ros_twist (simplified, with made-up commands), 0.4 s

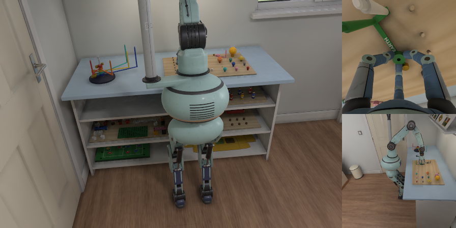R 409 -38 806, 0 0 -100, 92 40 0, 23, tips 0 -19 146, 17 9 146, -18 10 146. Base. Camera -1275 254 1536, 84 -9 -54, -14 -99 -5

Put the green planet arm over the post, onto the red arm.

twist: {linear: {x: -0.001, y: 0.018, z: 0.075}, angular: {x: 0.00, y: 0.00, z: 0.02}}
gripper: {position: 0.008}
thumb: {thumb_x: 0.000, thumb_y: 0.000, thumb_z: 0.000}
index: {index_x: 0.000, index_y: 0.000, index_z: 0.000}
middle: {middle_x: 0.000, middle_y: 0.000, middle_z: 0.000}
cmd_vel: {linear: {x: 0.000, y: 0.000}, angular: {z: 0.000}}
